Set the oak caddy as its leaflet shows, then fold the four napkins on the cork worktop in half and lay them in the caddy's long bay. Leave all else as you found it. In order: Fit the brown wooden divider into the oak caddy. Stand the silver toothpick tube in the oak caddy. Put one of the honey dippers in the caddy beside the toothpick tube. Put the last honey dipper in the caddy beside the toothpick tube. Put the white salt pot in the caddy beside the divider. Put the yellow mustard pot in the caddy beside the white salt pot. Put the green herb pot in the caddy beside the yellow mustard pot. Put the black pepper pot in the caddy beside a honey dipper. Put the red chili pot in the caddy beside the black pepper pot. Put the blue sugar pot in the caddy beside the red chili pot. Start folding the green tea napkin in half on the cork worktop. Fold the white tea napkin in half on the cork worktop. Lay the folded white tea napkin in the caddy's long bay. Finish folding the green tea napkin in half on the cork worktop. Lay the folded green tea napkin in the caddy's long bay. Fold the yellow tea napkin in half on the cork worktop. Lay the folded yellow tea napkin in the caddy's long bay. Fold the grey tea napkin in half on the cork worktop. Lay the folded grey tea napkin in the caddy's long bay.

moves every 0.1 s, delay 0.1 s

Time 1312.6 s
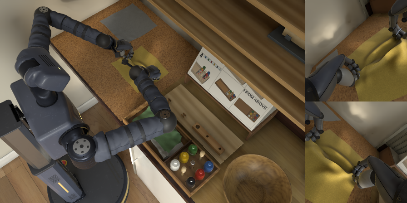C560 R498828473501600505567495574000t517543622i524558625m506557624r490543556l478542551e513765379 L466828510505600500418504443000t517456621i524441625m506444624r490457556l478458551e368764521

R500489499 L500489499500501500500
R499487499499499501500 L500486499
R500484500 L500483499
R500482499 L500482498500500501500
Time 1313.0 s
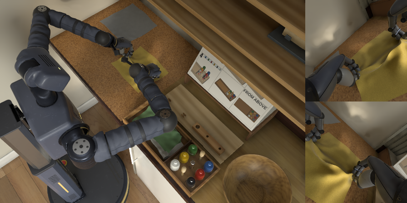C560 R498823473500600504567496575000t517543622i524558625m506557624r490543556l478542551e514763378 L466823509505600500417504444000t517456621i524441625m506444624r490457556l478458551e367762521

R500480498 L500480498500501501500
R500479498 L501478498
R500477498499499501500 L500478499
R499477498 L500477498499500501500
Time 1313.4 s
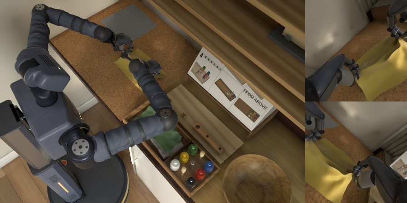C560 R498813472500600504566497575000t517543622i524558625m506557624r490543556l478542551e514756377 L466813508504600500417503444000t517456621i524441625m506444624r490457556l478458551e366759521

R499477499 L499477498
R499478499 L500477498e499490500
R500478498499500501500 L500477498500501501500e500489500
R500477498 L500477498e500490500
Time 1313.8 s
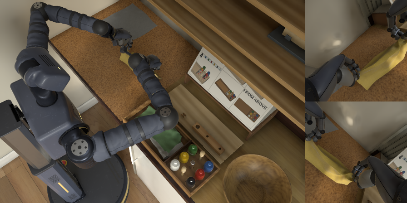C560 R498803471499600503566498575000t517543622i524558625m506557624r490543556l478542551e514751376 L465803508503600499417502445000t517456621i524441625m506444624r490457556l478458551e367755521

R500477498 L500477498
R499478498 L499478498499500501500
R499479499499499500500 L500480498
R500483499 L500483499
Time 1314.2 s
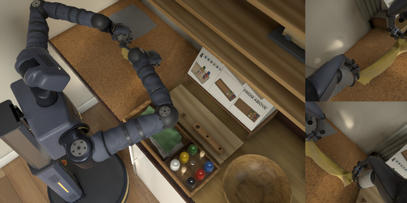C560 R498795471499600503566499575000t517543622i524558625m506557624r490543556l478542551e514747375 L465795507502600498417500445000t517456621i524441625m506444624r490457556l478458551e367753521

R500487499 L500488499
R500492499i498489496 L500492500
L500496500
R500499500
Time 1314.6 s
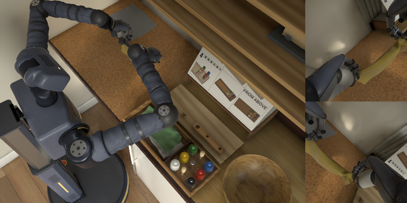C560 R497790470499600502565499576000t517543622i524557625m506557624r490543556l478542551e513744375 L465790507502600498416500445000t517456621i524441625m506444624r490457556l478458551e367751521

hold
hold
hold
hold
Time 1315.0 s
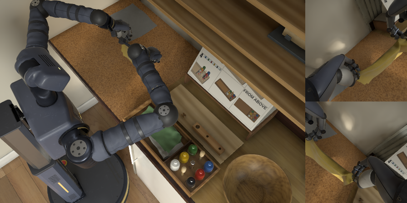C560 R497790470499600502565499576000t517543622i524557625m506557624r490543556l478542551e513744375 L465790507502600498416500445000t517456621i524441625m506444624r490457556l478458551e367751521

hold
hold
hold
hold
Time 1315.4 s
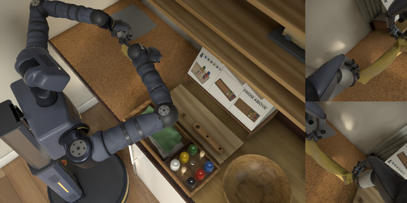C560 R497790470499600502565499576000t517543622i524557625m506557624r490543556l478542551e513744375 L465790507502600498416500445000t517456621i524441625m506444624r490457556l478458551e367751521

hold
hold
hold
hold
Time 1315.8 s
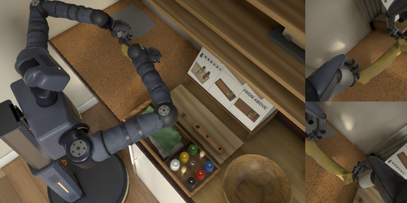C560 R497790470499600502565499576000t517543622i524557625m506557624r490543556l478542551e513744375 L465790507502600498417500445000t517456621i524441625m506444624r490457556l478458551e367751521

hold
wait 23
R501498497 L501498497
R503496493 L503496493
R505493487 L505493487
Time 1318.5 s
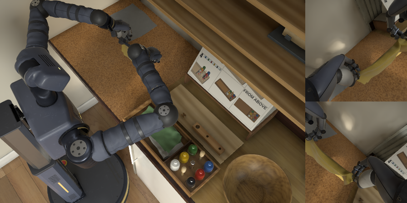C560 R498790470499600502565499576000t517543622i524557625m506557624r490543556l478542551e513744374 L466790506502600498417500445000t517456621i524441625m506444624r490457556l478458551e369751521

R507491482 L507491482
R508488478 L508488477
R509487474 L509487474
R510488471 L510488472e523485497
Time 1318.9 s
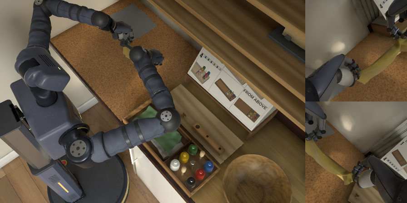C560 R501785462499600502565499576000t517543622i524557625m506557624r490543556l478542551e516742365 L469786498502600498416500445000t517456621i524441625m506444624r490457556l478458551e376748521

R510490469 L510490469500501501500
R509493466 L510493465
R509496463 L510495462500501500500
R509498460 L510497461
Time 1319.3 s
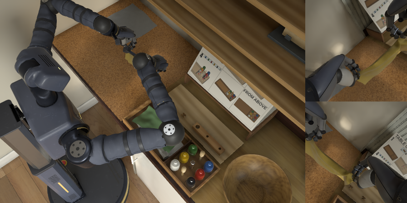C560 R505782448499600502565499576000t517543622i524557625m506557624r490543556l478542551e518742350 L473782484501600498416500446000t517456621i524441625m506444624r490457556l478458551e388742519

R510499459 L510498460
R510499459 L510499459500501500500e534487488
R509499459 L510499459e534485485
R509498459 L510499459499501500500
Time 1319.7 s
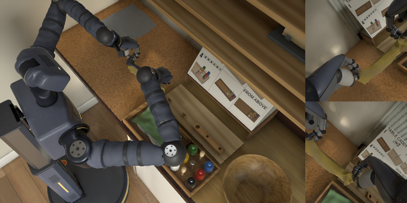C560 R509781433499600502565499576000t517543622i524557625m506557624r490543556l478542551e518744336 L477781469501600498416500446000t517456621i524441625m506444624r490457556l478458551e399738515

R509498459 L509499460
R509499459 L509498460500501500500
R509499460 L509498460
R507499461 L508499461500501500500
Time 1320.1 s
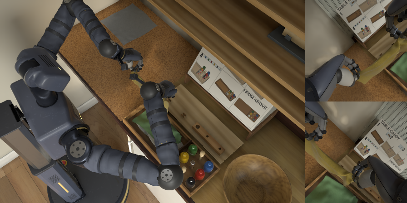C560 R513781413499600502565499576000t517543622i524557625m506557624r490543556l478542551e513748312 L482781449501600498415500448000t517456621i524441625m506444624r490457556l478458551e418733505

R505500463 L506500463
R503501466 L503501466e524491476
R502501468 L501501468
R500501469 L500501469
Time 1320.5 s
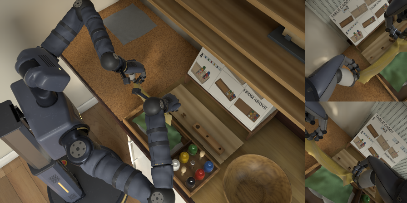C560 R515781397499600502565499576000t517543622i524557625m506557624r490543556l478542551e504752297 L484781434501600498415500448000t517456621i524441625m506444624r490457556l478458551e429729494

R499501469 L500501469
R500502469 L500502469
R499502470 L499502470
R498503473 L498503473
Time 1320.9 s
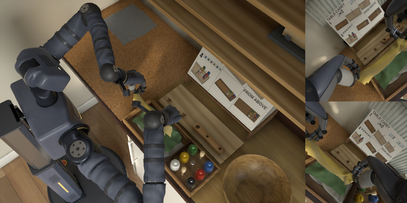C560 R515781385499600502565499576000t517543622i524557625m506557624r490543556l478542551e497755288 L484781422501600498415500448000t517456621i524441625m506444624r490457556l478458551e436728487

R497504477 L497504477
R496506482 L496506482
R496507486 L496507486
R496507489 L496508489
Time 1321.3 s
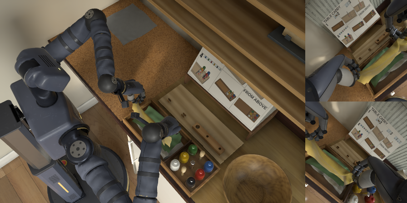C560 R514784374499600502565499576000t517543622i524557625m506557624r490543556l478542551e486759278 L483784411501600498415500448000t517456621i524441625m506444624r490457556l478458551e442728477

R496506491 L496507491e504498492
R497505494 L496505494e500494494
R498503496 L497502496e498492495
Le499495498
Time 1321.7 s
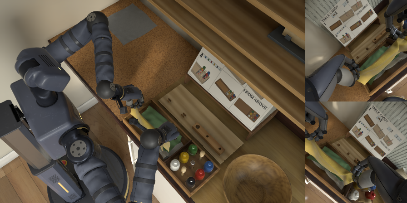C560 R513786371499600502565499576000t517543622i524557625m506557624r490543556l478542551e482760275 L481786407501600498415500448000t517456621i524441625m506444624r490457556l478458551e443726474

L500500500
hold
hold
hold
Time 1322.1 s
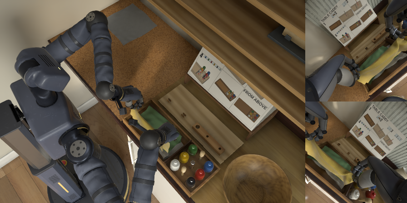C560 R513786370499600502565500576000t517543622i524557625m506557624r490543556l478542551e481760275 L481786407501600498415500448000t517456621i524441625m506444624r490457556l478458551e443726473

R499500500
hold
hold
hold
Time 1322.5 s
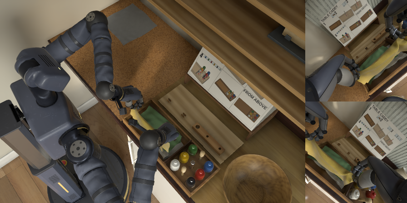C560 R513786370499600502565499576000t517543622i524557625m506557624r490543556l478542551e481760275 L481786407501600498415500448000t517456621i524441625m506444624r490457556l478458551e443726473

hold
hold
hold
hold
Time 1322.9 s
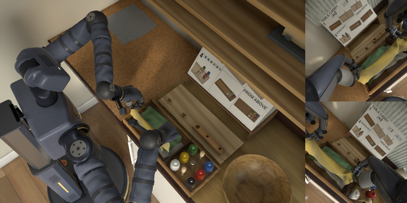C560 R513786370499600502565499576000t517543622i524557625m506557624r490543556l478542551e481760275 L481786407501600498415500448000t517456621i524441625m506444624r490457556l478458551e443726473

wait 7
R500500500
hold
hold
hold
R499501499 L499501500
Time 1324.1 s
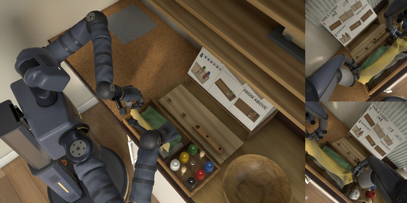C560 R513786370499600502565499576000t517543622i524557625m506557624r490543556l478542551e481760275 L481786407501600498415500448000t517456621i524441625m506444624r490457556l478458551e443726473

R498502498 L498502499
R497504497 L497505497
R496506497 L496507496
R496509497 L496508496
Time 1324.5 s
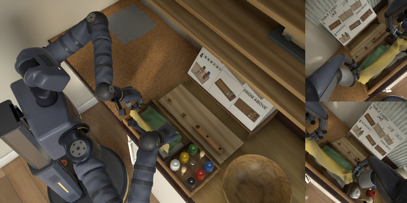C560 R512788369499600502565499576000t517543622i524557625m506557624r490543556l478542551e480760274 L480788406501600498415500448000t517456621i524441625m506444624r490457556l478458551e443726473

R497510497 L497510498
R500511500 L500512500
R504512503501500500500 L503513503500500499500
R507514506502500499500 L507513506501500498500
